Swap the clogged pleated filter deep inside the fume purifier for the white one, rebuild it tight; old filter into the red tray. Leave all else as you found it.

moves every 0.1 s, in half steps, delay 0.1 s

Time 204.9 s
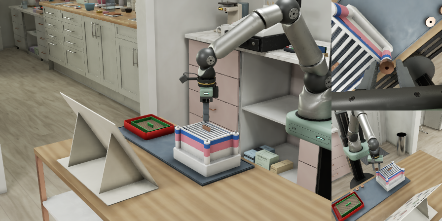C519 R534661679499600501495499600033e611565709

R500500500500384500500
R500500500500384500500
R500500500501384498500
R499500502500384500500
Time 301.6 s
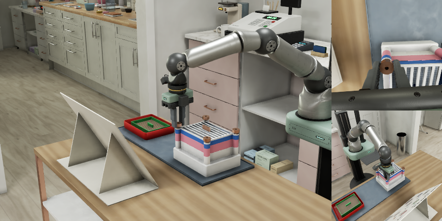C519 R508661660500600500585500553024e589591696

R500500500500614500500
R500500500500614500500
R500500500500612500500
R500500500500604500500
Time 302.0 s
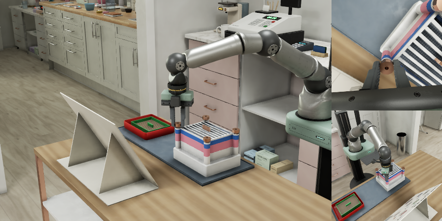C519 R508661660500600500595500469024e591592693

R500500500500566500500
R500500500500524500500
hold
hold
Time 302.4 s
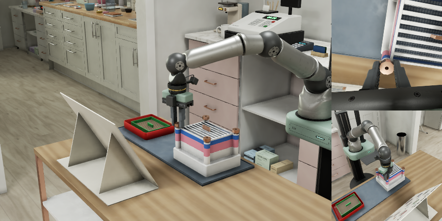C519 R508661660500600500575499434024e592593691

R500500500500450500510
R500500500500402500509
R499500502500386500500
R500500500500384500500
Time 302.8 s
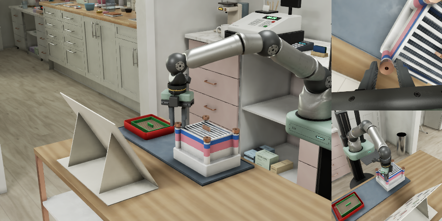C519 R508661660501600500597499476033e591593693

R500500500500384500500
R500500500500386500500
R500500500500384500500
R500500500500384500500
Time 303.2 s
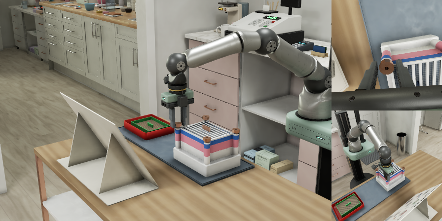C519 R508661660500600501580500559033e590591696

R500500500500386500500
R500500500500386500500
R499500502500384500500
R500500500500384500500
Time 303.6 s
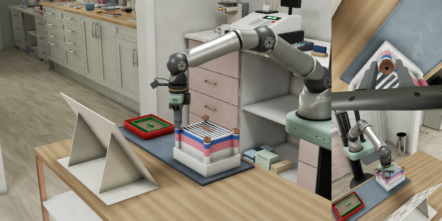C519 R508661660499600500506500600033e588590700

R500500500500384500500
R500500500500386500500
R500500500500386500500
R500500500500384500500
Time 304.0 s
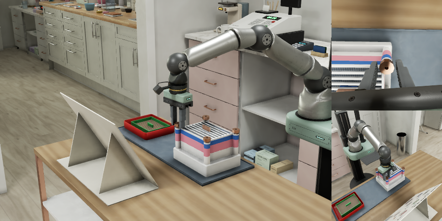C519 R508661660499600500427500568033e586589704

R500500500500384500500
R500500500500384500500
R500500500500384500500
R500500500500386500500
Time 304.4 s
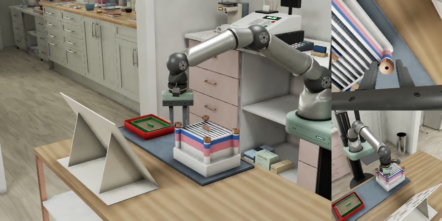C519 R508661660500600499401500486033e584590708

R500500500500386500500
R501500498500384500500
R500500500500384500500
R500500500500386500500
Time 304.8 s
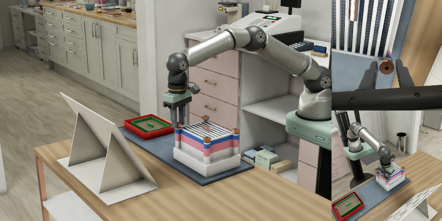C519 R508661660500600500447500415033e581591711

R500500500500386500500
R500500500498392499500
R500500500498432499500
R500500500500486500467
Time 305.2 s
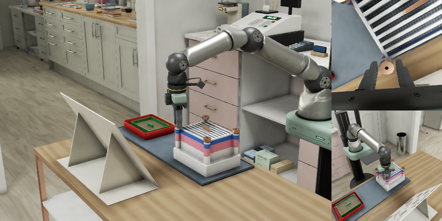C519 R508661660501600499525499403033e579593714

R500500500500546500500
R500500500500592500500
R500500500500612500500
R500500500500616500500
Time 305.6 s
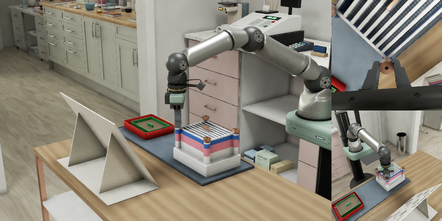C519 R508661660500600499482499402025e580592714

R500500500500616500500
R500500500500614500500
R500500500502616501500
R500500500502616501500
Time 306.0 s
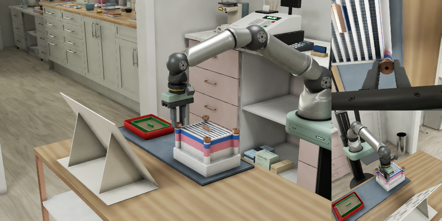C519 R508661660500600499413499451025e582591710

R500500500500616500500
R500500500500616500500
R500500500500614500500
R500500500500614500500
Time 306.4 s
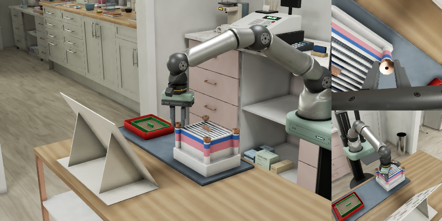C519 R508661660499600500407499536025e585590706

R500500500500616500500
R500500500500616500500
R500500500500616500500
R500500500500616500500
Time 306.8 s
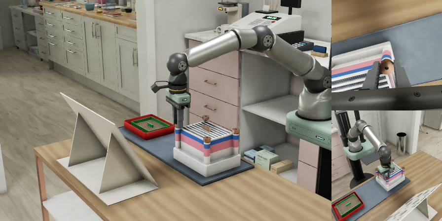C519 R508661660499600500468500595025e587590702

R500500500500616500500
R500500500500616500500
R500500500500616500500
R500500500500614500500
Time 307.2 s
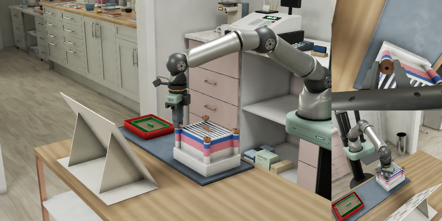C519 R508661660500600500553500585025e589591698

R500500500500614500500
R500500500500616500500
R500500500500616500500
R500500500500614500500
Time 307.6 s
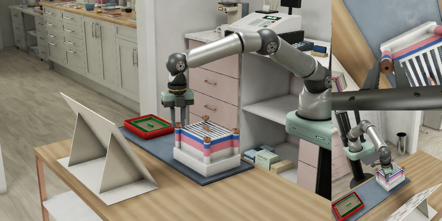C519 R508661660500600500599500513024e590592695

R500500500501616498500
R500500500501608498500
R500500500500566500500
R500500500500524500500
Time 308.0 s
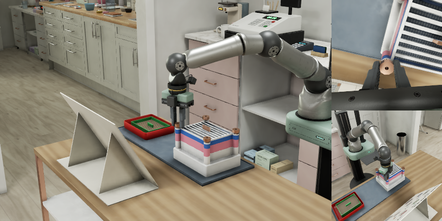C519 R508661660500600500578499438024e592593691

hold
hold
R500500500500452500510
R500500500500406500509
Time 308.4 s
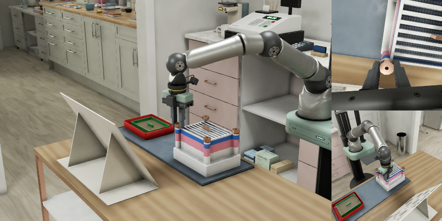C519 R508661660500600500578499438024e592593691

R499500502500390500500
R500500500500390500500
R500500500500390500500
R500500500500390500500
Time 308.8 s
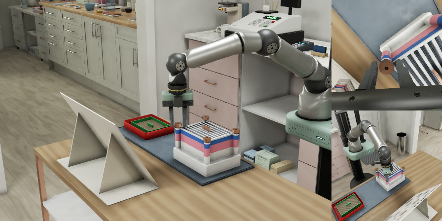C519 R508661660500600500599500516033e590592694

R500500500500390500500
R500500500500390500500
R500500500500392500500
R500500500500392500500
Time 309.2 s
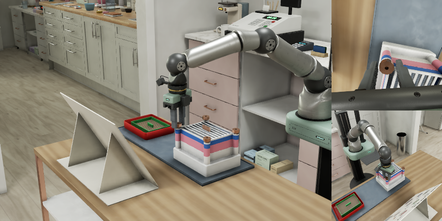C519 R508661660500600500554500584033e589591698

R500500500500390500500
R500500500500390500500
R500500500500390500500
R500500500500390500500
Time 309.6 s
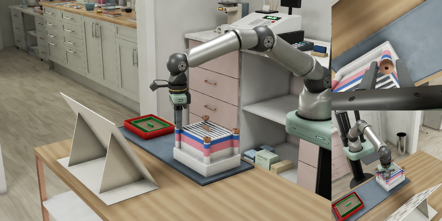C519 R508661660499600500474500597033e587590701

R500500500500390500500
R500500500500392500500
R500500500500392500500
R500500500500390500500
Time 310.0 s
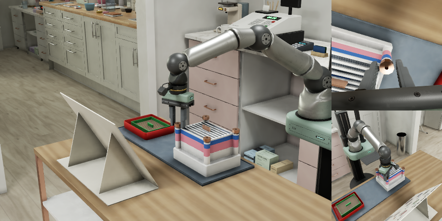C519 R508661660499600500411499546033e585590705

R500500500500390500500
R500500500500390500500
R500500500500390500500
R500500500500390500500
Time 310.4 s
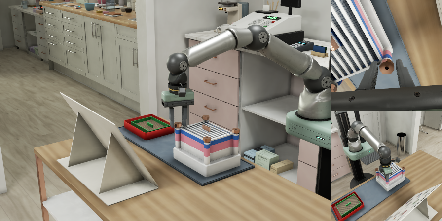C519 R508661660499600499407499465033e583590709

R501500498500390500500
R500500500500392500500
R500500500500390500500
R500500500500390500500
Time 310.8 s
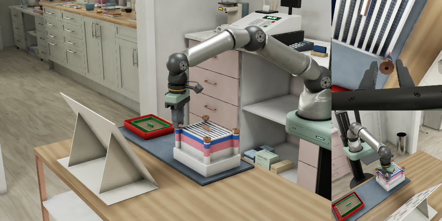C519 R508661660500600500464500407033e581592712

R500502500500390500500
R500500500500398500500
R500500500500438500500
R500500500500486500467
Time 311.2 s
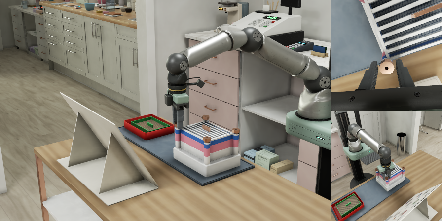C519 R508661660500600500539500408033e579593715

R500500500500542500500
R500500500500588500500
R500500500500608500500
R500500500500610500500
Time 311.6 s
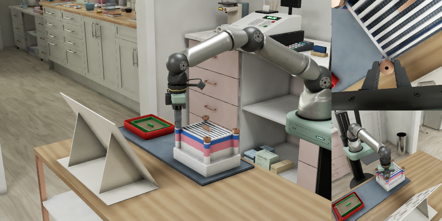C519 R508661660500600500499500400026e579593714

R500500500500610500500
R500500500500610500500
R500500500500610500500
R500500500500610500500
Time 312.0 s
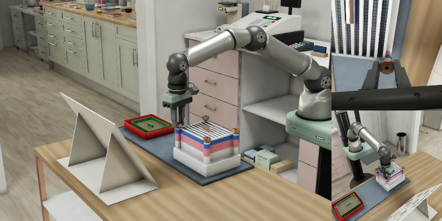C519 R508661660500600500425500434026e582591711

R500500500500610500500
R500500500500610500500
R500500500500610500500
R500500500502610501500
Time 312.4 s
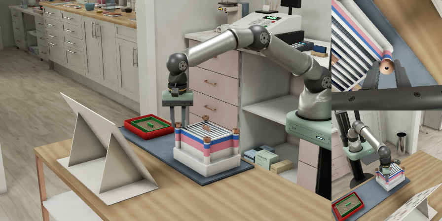C519 R508661660500600499401500512026e584590707

R500500500502610501500
R500500500500610500500
R500500500500610500500
R500500500500610500500
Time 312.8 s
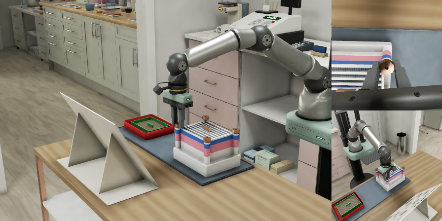C519 R508661660500600500442500582026e586590704

R500500500500610500500
R500500500500610500500
R500500500500610500500
R500500500502610501500
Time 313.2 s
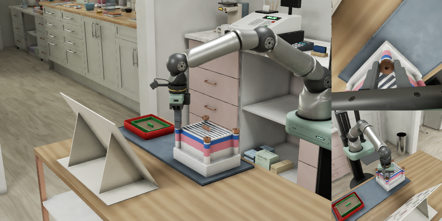C519 R508661660500600500522500598026e588590700

R500500500502610501500
R500500500500608500500
R500500500500610500500
R500500500500610500500
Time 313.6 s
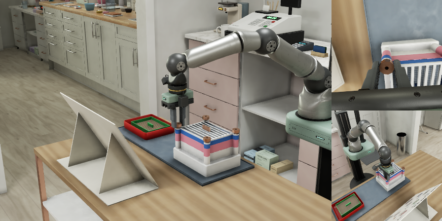C519 R508661660500600500587500549026e590591696

R500500500501610498500
R500500500501610498500
R500500500502610501500
R500500500502602501500
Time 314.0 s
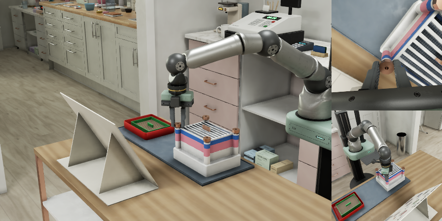C519 R508661660500600500595500468026e591593693

R500500500500562500500
R500500500500522500500
hold
hold
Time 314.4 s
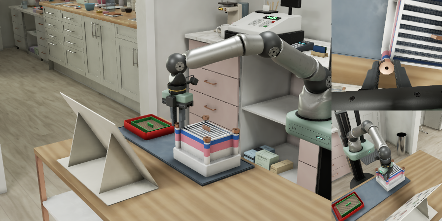C519 R508661660500600500576500434026e592593691

R500500500500452500510
R500500500500404500507
R500500500500388500500
R499500502500386500500
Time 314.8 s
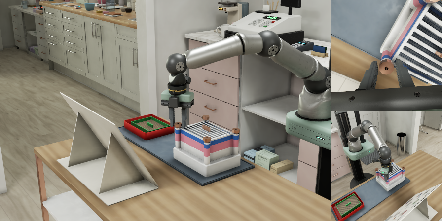C519 R508661660500600500597500475033e591593692

R499500502500386500500
R500500500500388500500
R500500500500386500500
R500500500500386500500
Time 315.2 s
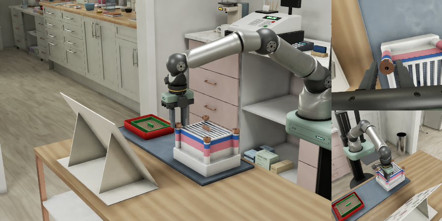C519 R508661660500600501582500557033e590591696

R500500500501388498500
R500500500501388498500
R500500500500386500500
R500498500500386500500
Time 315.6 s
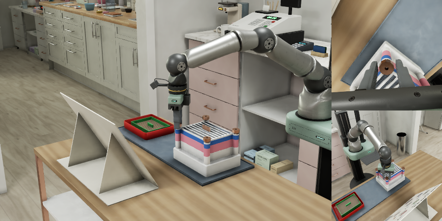C519 R507661660500600501509499600033e588591700

R500500500500388500500
R500502500498388499500
R500500500500388500500
R500500500500386500500
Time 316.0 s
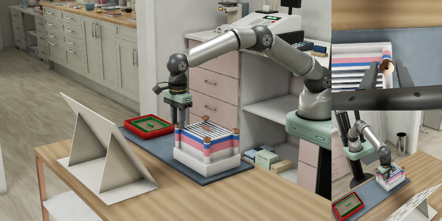C519 R508661660499600500431500572033e586590704

R501500498500386500500
R499500502500396500500
R500500500500434500500
R500500500500478500467
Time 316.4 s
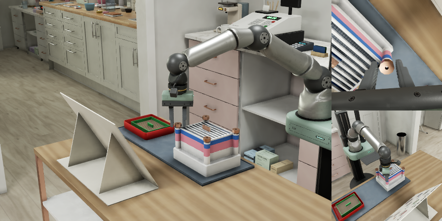C519 R508661660499600500400499501033e584590707

hold
hold
R501500498500500500500
R501500498500508500500
R500500500500544500500
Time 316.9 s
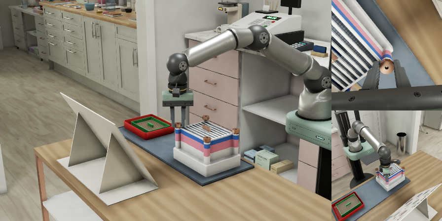C519 R508661660499600500400499497025e584590708

R500500500500582500500
R500500500500600500500
R500500500500604500500
R500500500500604500500
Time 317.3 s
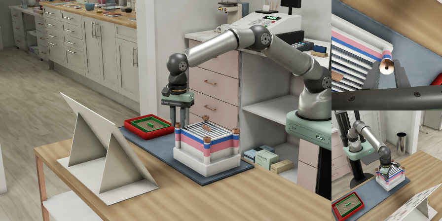C519 R508661660499600500412500547024e585590705

R500500500500604500500
R500500500500604500500
R500500500500604500500
R500500500500606500500
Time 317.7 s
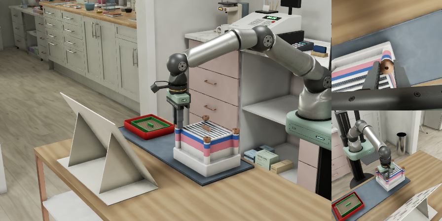C519 R508661660499600500472500596024e587590702

R500500500500604500500
R500500500500604500500
R500500500500604500500
R500500500500604500500
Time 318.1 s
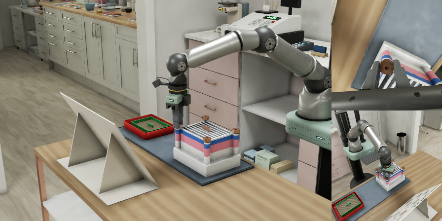C519 R508661660500600500549500587024e589591698

R500500500500600500500
R500500500500578500500
R500500500500554500500
R500500500500536500500
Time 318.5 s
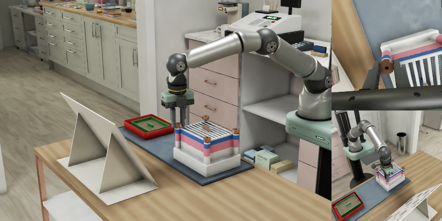C519 R508661660500600500594500534024e590592695

R500500500500526500500
hold
hold
R500500500501502498500
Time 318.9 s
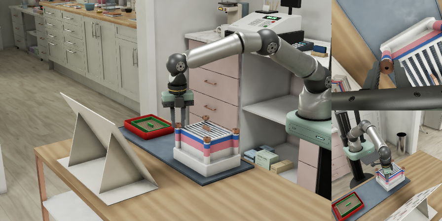C519 R508661660500600500599500516024e590592694

hold
hold
R500500500500516500500
R500500500500530500500
